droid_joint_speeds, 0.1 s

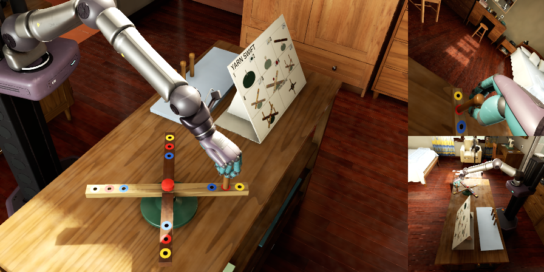R joints 8 65 -22 49 35 32 -20, 791 -204 155, 3 1 -100, 96 -27 3, 7, tips 15 35 124, 25 60 125, 6 54 125, -10 43 56, -22 41 51. Torso joints 697. Camera 929 -912 979, -20 69 -69, 96 29 2

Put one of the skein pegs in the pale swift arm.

[0.00, 0.00, 0.00, 0.00, 0.00, 0.00, 0.00, 1.00, -0.004, -0.039, 0.012, -0.001, 0.027, 0.005, 0.005, 0.020, 0.007, 0.000, 0.000, 0.000, 0.000, 0.000, 0.000, 0.000]
